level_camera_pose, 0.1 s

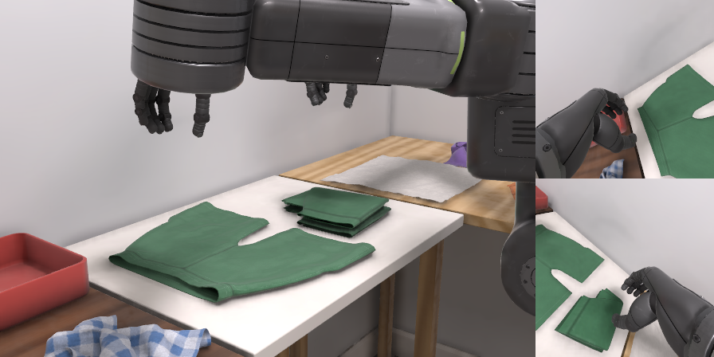R 117 171 1140, 0 100 0, -84 0 55, 50, tips 15 14 124, 21 79 126, 4 79 125, -12 79 122, -27 81 109. L -127 170 889, 0 100 0, 84 0 -55, 47, tips 15 -17 124, 21 -78 125, 4 -80 125, -12 -78 122, -27 -80 109. Base. Camera 408, 0 27 96, 100 1 0
R529543535500600500416500555050t500500500i500500500m500500500r500500500l500500500 L468542472500600500584500445047t500500500i500500500m500500500r500500500l500500500 B500500500

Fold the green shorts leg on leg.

R529548527500600500417500556039t500510499i500494499m500497499l500499500 L470548468500600500583500444043t500499500i500503500m500504500r500503500l500503500
